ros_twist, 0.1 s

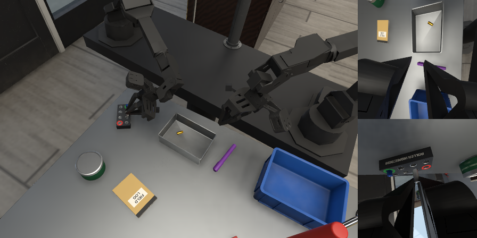R 412 -106 59, 50 -60 -62, 76 65 -1, 9. L 348 206 186, 31 -29 -91, -90 23 -38, 22. Camera 722 278 690, -50 -29 -82, -56 83 5

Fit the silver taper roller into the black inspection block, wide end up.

right_twist: {linear: {x: -0.005, y: -0.011, z: -0.025}, angular: {x: -0.07, y: 0.04, z: 0.04}}
right_gripper: {position: 0.004}
left_twist: {linear: {x: 0.000, y: 0.000, z: 0.000}, angular: {x: 0.00, y: 0.00, z: 0.00}}
left_gripper: {position: 0.022}
